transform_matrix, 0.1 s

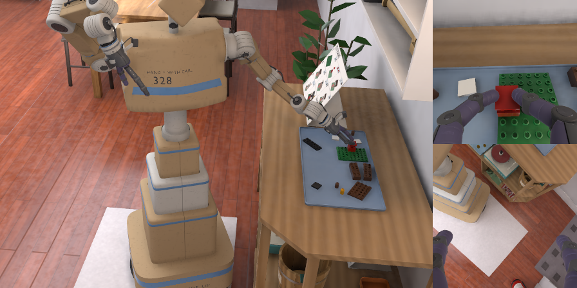R 370 -194 1286, 2 40 -92, 92 36 18, 126, tips 0 -74 146, 0 74 147. L 229 749 839, 26 76 -60, 94 -33 0, 15, tips 0 17 145, 0 -15 145. Base. Camera 1832 -320 2058, -79 22 -57, 25 97 2
right matrix: -0.403 0.915 0.024 0.370 0.843 0.361 0.399 -0.194 0.357 0.181 -0.917 1.286; gripper: 0.126; thumb: 0.000 -0.074 0.146; index: 0.000 0.074 0.147
left matrix: 0.197 0.944 0.264 0.229 0.566 -0.330 0.756 0.749 0.800 0.001 -0.599 0.839; gripper: 0.015; thumb: 0.000 0.017 0.145; index: 0.000 -0.015 0.145
base: 0.000 0.000 0.000

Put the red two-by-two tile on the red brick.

right matrix: -0.403 0.915 0.024 0.370 0.843 0.361 0.400 -0.194 0.357 0.181 -0.916 1.286
left matrix: 0.197 0.944 0.264 0.229 0.566 -0.330 0.756 0.748 0.801 0.000 -0.599 0.839; gripper: 0.000; thumb: 0.000 0.012 0.143; index: 0.000 -0.008 0.142
